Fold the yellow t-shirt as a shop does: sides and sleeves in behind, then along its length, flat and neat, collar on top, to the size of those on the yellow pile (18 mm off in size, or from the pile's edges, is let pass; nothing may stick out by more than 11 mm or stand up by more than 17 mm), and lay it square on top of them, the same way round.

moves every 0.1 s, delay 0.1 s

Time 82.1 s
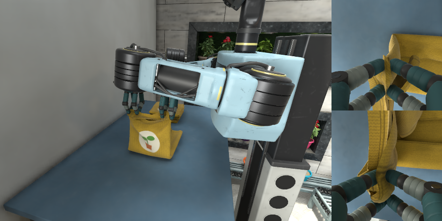C521 R505568407491598481526520594000t518489629i519506627m481507629r481492628e513538489 L470568417498598479527521594002t519510628i519492628m481492629r481508628e484516353

R497500484 L497499483 B498487500
R497500483 L496499482 B498487500
R496500481 L497499481 B498486500
R496499480 L496499480 B498485500
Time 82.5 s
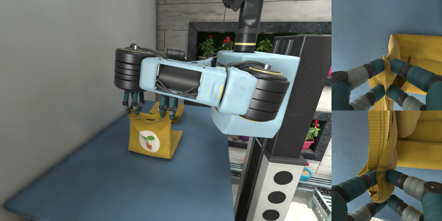C521 R505568407491598481526521594000t518489629i519506627m481507629r481492628e511538490 L470568417498598479527521594002t519510628i519492628m481492629r481508628e484516354

R496499479 L495500479 B498485500
R496499479 L496500479 B498484500
R495500478 L495500478 B498484500
R495500477 L495499478 B498483500
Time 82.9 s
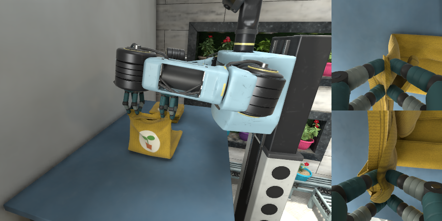C521 R505568407491598481526521594000t518489629i519506627m481507629r481492628e510538490 L470568418498598479527521594002t519510628i519492628m481492629r481508628e485516354

R495499477 L495499477 B498483500
R496499477 L495499477 B498482500
R496499477 L495499477 B498483500
R496500477 L495499477 B498483500
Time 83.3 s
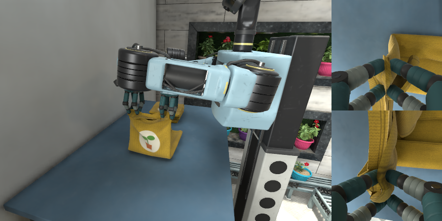C521 R505568407491598481526520594000t518489629i519506627m481507629r481492628e509537490 L470568418498598479527521594002t519510628i519492628m481492629r481508628e486516354

R495500477 L495499476 B498483500
R495500477 L495500476 B498482500
R495499477 L495500477 B498482500
R495499478 L495500478 B498483500
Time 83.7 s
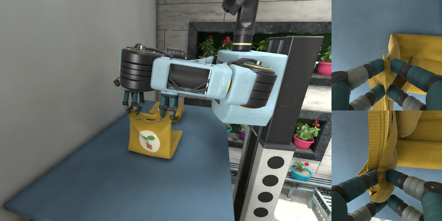C521 R506568407491598481526520594000t518489629i519506627m481507629r481492628e508536491 L470568417498598479527521594002t519510628i519492628m481492629r481508628e488516355

R496499478 L496499479 B498484500
R496500479 L496499479 B498485500
R496500479 L496499479 B498485500
R496499481 L496499480 B498486500
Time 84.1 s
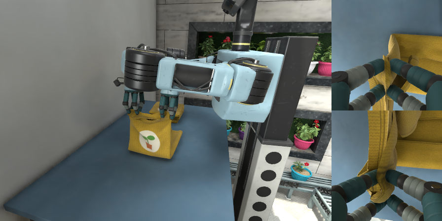C521 R506568407492598481526520594000t518489629i519506627m481507629r481492628e509535491 L470568417498598479527521594002t519510628i519492628m481492629r481508628e491517355

R496499482 L496499482 B499486500
R497499483 L497499483 B499487500
R497500484 L496500484 B499488500
R497500486 L497500486 B498489500
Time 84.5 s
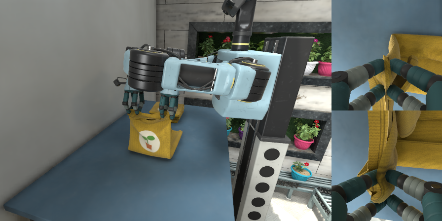C521 R505568407491598481526521594000t518489629i519506627m481507629r481492628e509534491 L470568417498598479527521594002t519510628i519492628m481492629r481508628e493517355

R498499487 L498500486 B499490500
R498499488 L499499488 B499492500
R498499490 L498499490 B499493500
R498500491 L498499491 B499494500
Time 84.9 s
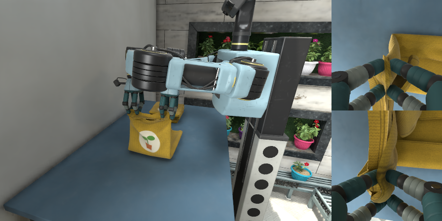C521 R505568407491598481526521594000t518489629i519506627m481507629r481492628e510533491 L470568417498598479527521594002t519510628i519492628m481492629r481508628e495517356

R500499493 L499499493 B499495500
R500499495 L500499495 B500496500
R500499496 L500500496 B500497500
hold
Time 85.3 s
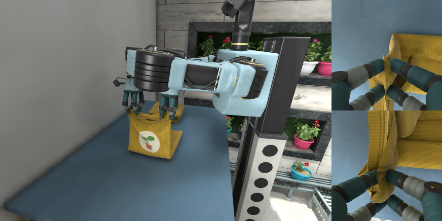C521 R505568406491598481526521594000t518489629i519506627m481507629r481492628e511533491 L470568416498598479527521594002t519510628i519492628m481492629r481508628e496517356

hold
hold
hold
hold
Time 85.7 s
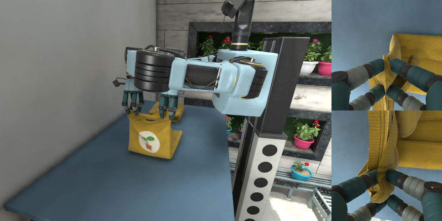C521 R505568406491598481526521594000t518489629i519506627m481507629r481492628e511533490 L470569416498598479527521594002t519510628i519492628m481492629r481508628e496517356

hold
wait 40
R503504508499500500500 L503504507499500501500
R505509514497500501500 L505508514497500501500
R506513520496500501500 L507513521496500501500
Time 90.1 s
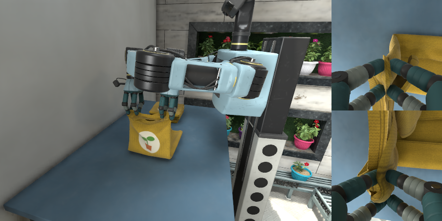C521 R505569407491598480526522594000t518489629i519506627m481507629r481493628e511534492 L470570417497598478527522594002t519510628i519492628m481492629r481508628e495517357

R507514524496500501500 L507514524495500501500
R507515524496500501500 L507515524496500501500e494500528
R507515523496500501500 L507515522496501501500e496494527
R507516522496500501500 L507515521496501502500
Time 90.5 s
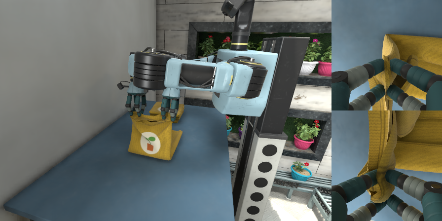C521 R507573413490597476525526593000t518489629i519506627m481507629r481493628e512537499 L472574424497596474527526593002t519510628i519492629m481492629r481507628e494518363

R507516521496500501500 L507515521496501502500
R507516521496499501500 L507515522496500502500
R507516521495499501500 L507516521496500501500
R507517521 L507517521496500501500
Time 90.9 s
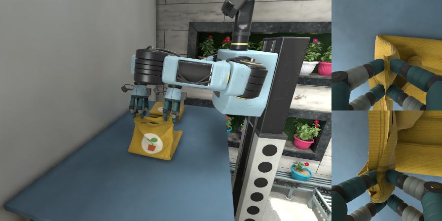C521 R509578420488595471525531592000t518489629i519505627m481507629r481493628e514541509 L474578430495595469527531591002t519510628i519492629m481492629r481507628e493517371

R507517521496500501500 L507517520496500501500
R507517520496500501500 L507517520496500502500
R507517520 L507517520496500502500
R507518519497500501500i500476485 L507518520
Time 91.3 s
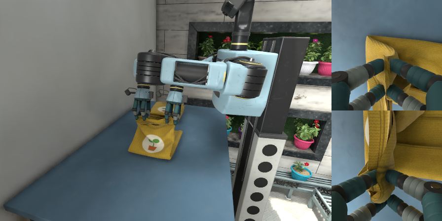C521 R511584427487593467524536590000t518489629i519505627m481507629r481493628e520546520 L476585437494593464526536590002t519509628i519491629m481492629r481507628e493521382

R506518519497500501500 L507518519497501501500
R507518518496500501500 L507518518497501501500
R507518518496500501500 L507518518496501501500
R506518517496500501500 L506517517496500502500
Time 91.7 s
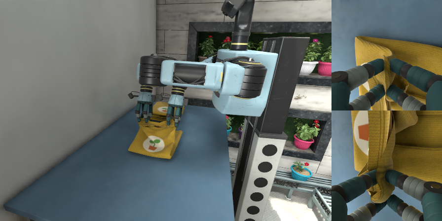C521 R513590432486592463524539589000t518489629i519505627m481507629r481493628e526549528 L478590443493592461527539588002t519509628i519491629m481492629r481507628e494524390

R505517517 L506517517
R505517516497499500500 L506516516497500502500
R505516515497500500500 L505516515
R505516514 L505516514498500501500
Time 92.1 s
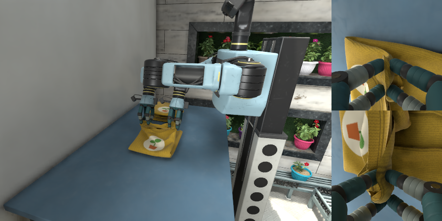C521 R514595437486591460523542588000t518489629i519505627m481507629r481493628e530550533 L479595447492590458526543587002t519509628i519491629m481492629r481507628e496526396

R505515514498500501500 L505515514498500501500
R505515513498500501500 L505515513
R505515513498500501500 L505515513498501501500
R505515512498500501500 L504514512498501501500
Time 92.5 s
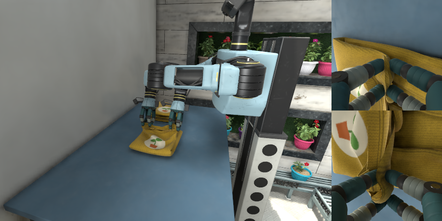C521 R515600442485589457523545586000t518489629i519505627m481507629r481493628e538552540 L480600452491589455525545585002t519509628i519491629m481492629r481507628e499531404

R504514511498500501500 L504513511
R503510508 L503509507499500501500
hold
R501502501 L502502501
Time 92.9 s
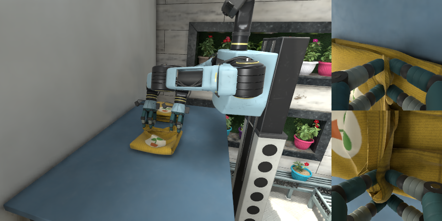C521 R516603445484588456523547586000t518489629i519505627m481507629r481493628e542552543 L481604455491588454526547585002t519509628i519491629m481492629r481507628e501533408

hold
L501500499
hold
hold
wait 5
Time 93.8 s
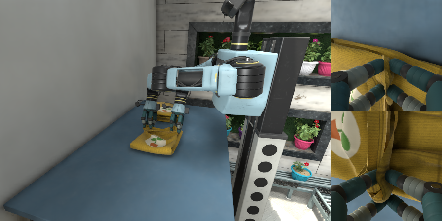C521 R516604445484588456522547585000t518489629i519505627m481507629r481493628e542552543 L481604455490588454525547585002t519509628i519491629m481492629r481507628e502533409

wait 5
R501500499 L501500499
R501501499 L501501499
R501501499501500500500 L500501499501500499500
L500501499
R501500499502500499500 L500500499502500499500
L501500499502500500500
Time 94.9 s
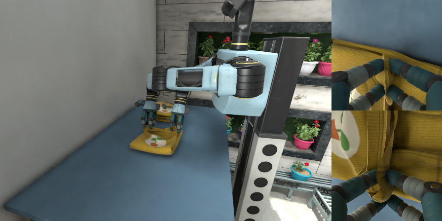C521 R516604445484589456523546586000t518489629i519505627m481507629r481493628e542552543 L481605455491589454526546585002t519509628i519491629m481492629r481507628e502533409

R501500499502500499500 L501499499503500500500
R501500500503500500500 L501499500
R501500500503500500500 L501499500503500499500
R501499501503500500500t500517492i500478487m500476485r500524486 L502499501503500499500t499485493i500525485m500525485r500477486
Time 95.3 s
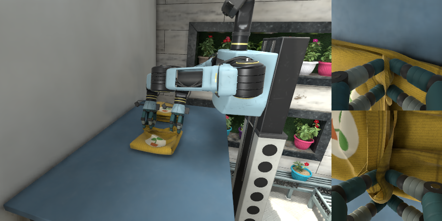C521 R516604445485590459523544587000t518489629i519505627m481507629r481493628e541552542 L481605455491590457526544586002t519509628i519491629m481492629r481507628e501533407

R501499501503500499500t500514493i500482490m500480488r500520489 L502499501503500499500t499487494i500522487m500522487r500480488
R501499502503500499500t500513495i500484492m500482490r500518491 L502499501503500499500t499488495i500521489m500520489r500481490
R502499502503500499500t500509496i500490495m500487493r500512494 L501499502503500499500t500492497i500515493m500515493r500487494
R502499502503500499500t500499500i500503501m500501500r500499500 L502498503503500499500t500502501i500501499m500500499r500501500
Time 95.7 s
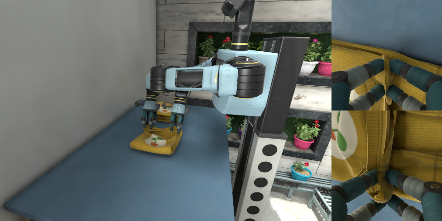C521 R516604446486591461523541588001t518489629i519506628m481508629r481492629e540552542 L481604456492591459526541587002t519509628i519491629m481492629r481507628e500533406

R502498503503500499500t500493501i500512503m500510502r500490502 L502498503503500499500t500509503i500491502m500491502r500510503
R502498503503500499500t500491502i500515503m500513502r500487502 L502498504503500500500t500511502i500488502m500487502r500514503
R502498504503500499500t500489502i500516503m500514502r500486502 L502498504503500500500t500513502i500485502m500485503r500516503
R502498504504500500500t500494501i500509501m500509501r500491501 L502498504503500500500t500506501i500492501m500492501r500509501
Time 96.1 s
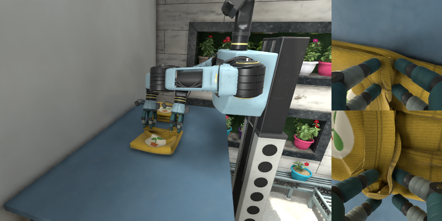C521 R517604447487592464524538589023t518480631i519519631m481519631r481481630e539551541 L482604458493592463526538589024t519521631i519481631m481481631r481519631e500533406

R502497505504500500500t500493500i500509500m500509500r500491500 L502497504503500499500t500507500i500492500m500492500r500508500
R502497504i500505500m500506500r500494500 L502497504503500499500t500504500
R502498503502500499500
hold
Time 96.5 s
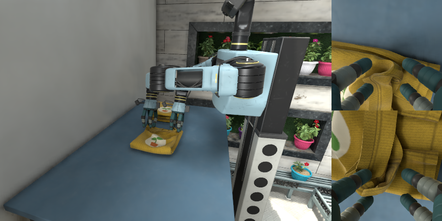C521 R517603449487594467524535591037t518473631i519526631m481527631r481473631e539551542 L482603459494594465527535590037t519527631i519473631m481474631r481527631e500532406

Ri500501500
hold
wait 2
R500497498t500497500i500503500m500502500r500498500 L501497498t500502500i500498500m500498500r500502500
R500495497t500495500i500505500m500505500r500495500 L501495497t500505500i500495500m500495500r500505500
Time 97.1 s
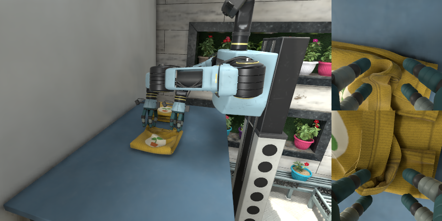C521 R517603449488594468524534591039t518472631i519527631m481527631r481473631e539550542 L482603459494594466527535590039t519528631i519472631m481473631r481527631e500532405

R500494496499500501500 L500493496499500500500
R500494495t500495500i500505500m500506500r500494500 L500493495t500505500i500495500m500495500r500505500
R500494495498500501500i500504500 L500494495t500504500i500496500m500496500r500504500
R500495495t500495500i500506500m500506500r500494500 L500495495499500501500t500505500i500494500m500494500r500506500
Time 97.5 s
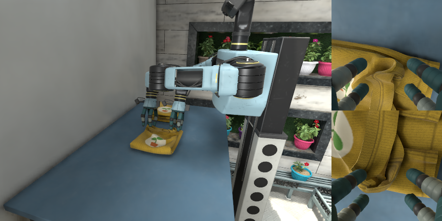C521 R517601448487593467524536590050t518467631i519533631m481533631r481467631e538550541 L482601458494593465527535590050t519534631i519467631m481467631r481533631e499531405

R500496494t500496500 L499496494498500501500t500504500
R500497494499500500500t500495500i500506500m500505500r500495500 L499497494t500505500i500494500m500494500r500506500
R499498494500500500500t500495500i500505500m500505500r500495500 L499498494500500500500t500504500i500495500m500495500r500505500
R499498494502500500500t500495500i500506500m500505500r500494500 L500498494502500500500t500505500i500494500m500494500r500506500
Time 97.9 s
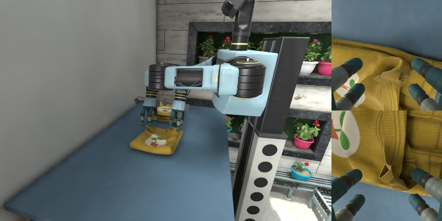C521 R517600447487593466524537590062t518461631i519539631m481539631r481461631e538550540 L482601457493593463527537589062t519539631i519461631m481461631r481539631e499531404

R499499493504500499500t500495500i500505500m500506500r500494500 L499499493504500499500t500505500i500495500m500494500r500506500
R499500492506500499500t500495500i500505500m500506500r500494500 L499500492506499498500t500506500i500494500m500494500r500506500
R499502492507500498500t500494500i500506500m500506500r500494500 L499502491507499498500t500506500i500494500m500494500r500506500
R499502492508500498500t500495500i500506500m500505500r500495500 L499502491508499498500t500506500i500494500m500494500r500506500
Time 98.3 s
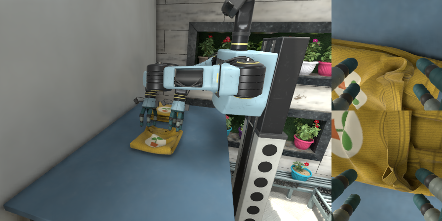C521 R516600445488595470524532592074t518455631i519545631m481545631r481455631e534551536 L481601455495595468527532591075t519546632i519455631m481455631r481545631e497530399

R499503492508500498500t500495500i500505500m500505500r500495500 L499503492508500498500i500495500m500495500r500505500
R500503493508500498500t500496500i500505500m500505500r500495500 L500503493508500498500t500504500i500495500m500496500r500504500
R500505494510501498500 L500504494510500497500i500497500m500497500r500503500
R500506495511501497500t500498500i500503500m500503500 L500505495511499497500i500497500m500497500r500503500
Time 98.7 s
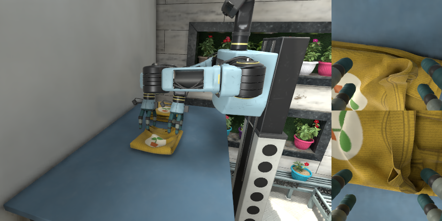C521 R516602443491597479525523594085t518449631i519550631m481550631r481449631e529551530 L481602453497597477527523593085t519551632i519449631m481450631r481550631e495531393

R500507495512501497500 L499506495512499497500m500498500r500502500
R500507496512500497500r500499500 L499507496512499497500i500499500
R500505497509500498500
L501503499505500498500
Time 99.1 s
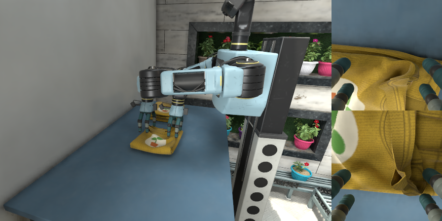C521 R515604442494599491526511596087t518448631i519552631m481552631r481448631e524551523 L480604452500599489527511596087t519551632i519448631m481448631r481552631e494533385

hold
L501500500
hold
hold
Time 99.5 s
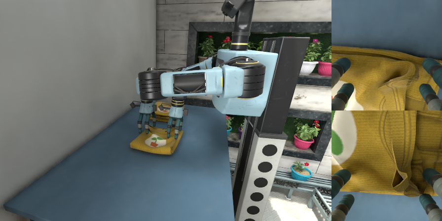C521 R515604442495600492527509596087t518448631i519552631m481552631r481448631e523551522 L480604452501600490527509596087t519551632i519448631m481448631r481552631e493533384

R502500503501500500500t500501500i500499500m500499500r500502500 L502500502501500500500t500501500i500501500m500501500r500499500
R503500506502500500500 L503500506503500500500t500497500i500506501m500507501r500494501
R503500509503500499500t500504501i500494501m500494501r500507501 L504500509t500499500i500501500m500501500r500498500
R504499510504500499500t500502500i500498500m500498500r500501500 L504499510504500499500t500496500i500507500m500508500r500493500
R504499510504500499500t500504500i500494500m500494500r500506500 L503499510504500499500t500501500i500499500m500499500r500501500
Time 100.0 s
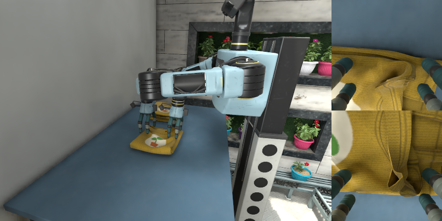C521 R516604444495600494527507596084t518450631i519550631m481550631r481451631e524551523 L481605454502600492527507596083t519550632i519451632m481451632r481549632e494533385

R504500510504500499500t500500499i500500499m500500499r500500499 L503499511504500499500t500495500i500507500m500507500r500494500
R503500511504500499500t500503500i500495500m500495500r500506500 L504500511504500499500t500499500i500499500m500498500r500501500
R503500511504500499500t500501500i500499500m500499500r500501500 L504500511504500499500t500501500m500499500
R504500511504500499500t501500500i500501500m500501500r500499500 L504500510504500499500t500500499i500498499r500502499
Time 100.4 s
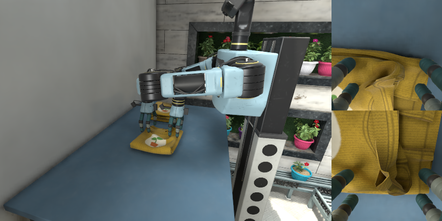C521 R517604447496600498527503596076t518453631i519546631m481546631r481455631e524550524 L482605458503600496527503596077t519547632i519454632m481454632r481546632e494534386

R504500510504500499500t501500500i500501500m500501500r500498500 L504500510504499499500t500501500
R504500510505500499500 L504500510505499499500t500495500i500508500m500508500r500492500
R504500510505500499500r500501500 L504500510505499499500t500497500i500502500m500502500r500498500
R504500511505500499500t500504500i500493500m500494500r500508500 L504500510505500499500t500493500i500509500m500508500r500490500
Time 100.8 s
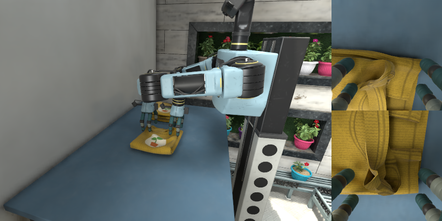C521 R518604451497600503527498596077t519453631i519546631m481546631r481454631e524549525 L483605461504600501527498596074t519546631i519456631m481456632r481544631e494535387

R504501510505501499500t500503500i500497500m500497500r500502500 L503500510505500499500t500498500i500500499m500500499r500500499
R503501511505501499500t500507500i500490500m500490500r500510500 L503500511505500499500i500499500r500501500
R503501510506501499500t499500500i500500499m500501500r500501500 L504500511506500499500t500500499i500498500m500499500r500502500
R503500510506500498500t499500500i500501500m500501500r500499500 L504500510505500499500
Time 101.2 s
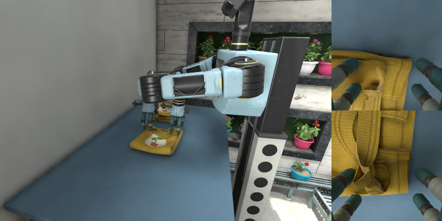C521 R519605454499600508527493596065t519458631i519540631m481540631r481460631e524549526 L484605465506600506527493596069t519543631i519457631m481457631r481542631e494536388

R504500510506500498500t499500500i500502500m500501500r500498500 L504500510505500499500t500499500i500502500m500502500r500498500
R504500511505500498500t500501500 L504500510506500499500t500496500i500508500m500508500r500492500
R504500511505500499500t501500500m500500499 L504500511506500498500t500499501i500501500m500500499r500499500
R504500512506500499500t500504500i500492500m500493500r500508500 L504500512506500498500t500495500i500506500m500506500r500494500
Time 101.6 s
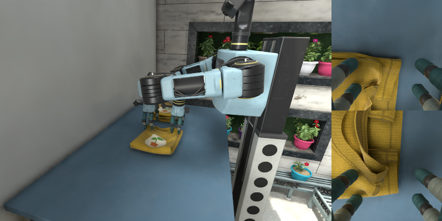C521 R520605458501599513527487595068t518458631i519542631m481542631r481459631e525548527 L485605468507599511526487596064t519540631i519461631m481461631r481539631e495538388

R504500512506500499500t500504500i500497500m500497500r500503500 L504499512506500498500t500499500i500501500m500501500r500499500
R504500512506500498500t500507499i500489499m500489499r500511499e498493501 L504499512506499499500t500496500i500507500m500507500r500493500
R504499513507500498500t500502500i500499500m500499500r500500499e497491501 L504499512507499499500t500499500i500501500m500501500r500499500
R504499512507500498500t500501500r500499500e495487500 L504500512507499499500t500499500
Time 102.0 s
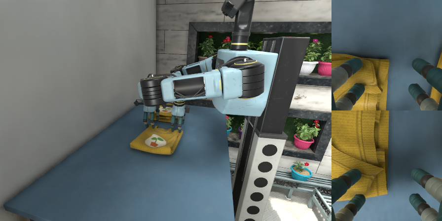C521 R521605462502598519527481594055t518463631i519535631m481535631r481466631e524547527 L486605472509598517526481595057t519537631i519464631m481465631r481535631e495539388

R504499512507500498500i500502500m500502500r500497500e495487500 L504500512507500498500t500499500i500499500
R504500511506500499500e495487499 L504500511506500498500
R504500510506500499500e495488499 L504499510506500498500
R503499509505501499500e496489498 L504499509505500499500
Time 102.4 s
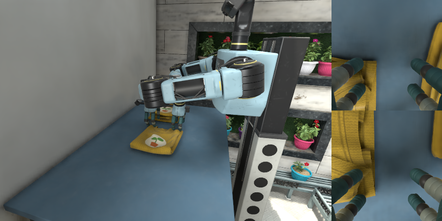C521 R522605466504596526526474593057t518463631i519536631m481536631r481464631e523543527 L487605476511596524525474593056t519537631i519464631m481464631r481536631e496541389

R503498507504501499500e496488499 L503498507505500499500
R503496506503500499500t500501500 L503496506
R503494506 L502493505
R502491505e500490504 L502491505
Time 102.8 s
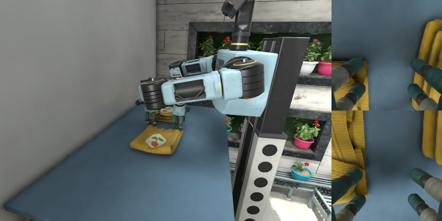C521 R523605468505595530527470592057t518463631i519536631m481536631r481464631e522540527 L488605478512595528525470592056t519536631i519464631m481464631r481536631e496541389

R502490504e499487502 L502490504
R501492502 L502492502
R501495501
L501497500
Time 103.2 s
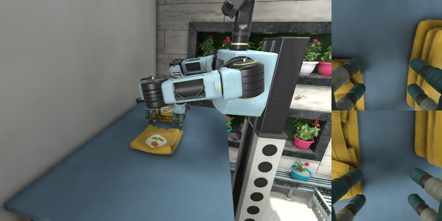C521 R523602470505595530526469592056t518464631i519536631m481536631r481464631e522537528 L488602480512595529525469592056t519536631i519464631m481464631r481536631e496540390

hold
hold
hold
R500496495497500501500 L500495495496500501500
R499492491493500502500 L499492491493500502500
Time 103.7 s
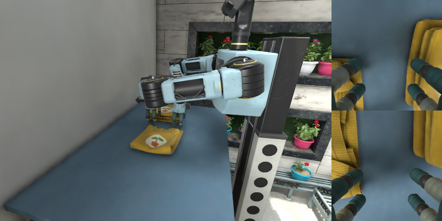C521 R523601470505595530526469591056t518464631i519536631m481536631r481464631e522536528 L488602480512595529525469592056t519536631i519464631m481464631r481536631e496540390

R499489488490500503500 L499490487490500503500
R498489486489500503500t500501500i500498500m500498500r500502500 L498490486489500503500t500499500i500502500m500502500r500498500
R498492485489500503500i500499500m500499500r500501500 L498492485488500503500i500501500m500501500r500499500
R497495484489500503500 L497494484488501503500
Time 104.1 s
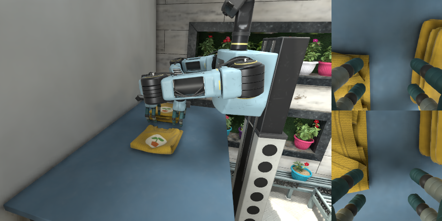C521 R522599466502598521527479594055t518464631i519535631m481536631r481464631e523536530 L487599477509598519525479594055t519536631i519465631m481464631r481536631e495536391

R497498483489500503500 L497497483489501503500
R498499483489499503500 L498499483489501503500
R498500482489499503500 L498500482489500503500
R497501482489499503500 L498502482489500503500
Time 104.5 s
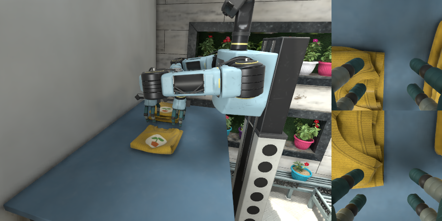C521 R521598461499600510527491596054t518465631i519535631m481535631r481465631e524536531 L486598471506600508527491596055t519536631i519465631m481465631r481535631e495533392

R497503481489500503500 L497503481489500503500
R497505482490500503500 L497504482490501503500
R498504486492500502500 L498503486
L499502491495500501500
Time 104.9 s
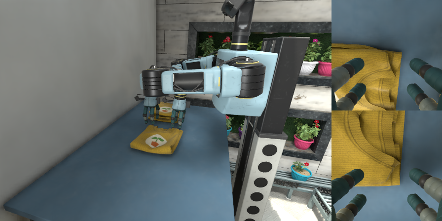C521 R520599455496600499527502596054t518465631i519535631m481535631r481465631e525538532 L485599466503600497527502596055t519536631i519465631m481465631r481535631e495532393

hold
L501500498499500500500
R501500499
hold
